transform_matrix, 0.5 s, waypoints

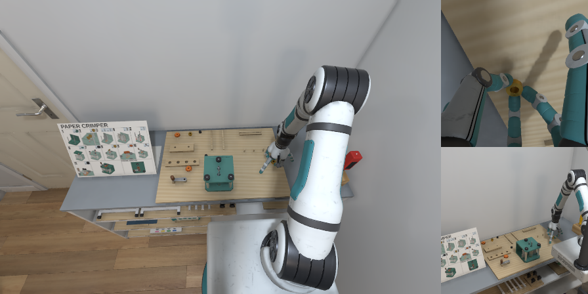R 529 -129 57, 0 0 -100, 94 33 0, 19, tips 0 -17 146, 95 -31 142, 11 14 146, -10 14 146, -95 -31 142. Base. Camera 17 182 905, 59 -3 -81, -5 -100 0
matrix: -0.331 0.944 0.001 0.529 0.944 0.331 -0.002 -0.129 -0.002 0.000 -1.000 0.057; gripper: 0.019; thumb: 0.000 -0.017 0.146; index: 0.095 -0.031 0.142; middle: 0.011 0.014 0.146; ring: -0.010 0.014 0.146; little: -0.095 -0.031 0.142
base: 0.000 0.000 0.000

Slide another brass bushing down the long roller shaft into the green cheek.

matrix: -0.233 0.972 0.002 0.499 0.972 0.233 0.003 -0.042 0.002 0.003 -1.000 0.143; gripper: 0.004; thumb: 0.000 -0.005 0.139; index: 0.090 -0.029 0.145; middle: 0.005 0.005 0.140; ring: -0.004 0.006 0.141; little: -0.090 -0.029 0.145
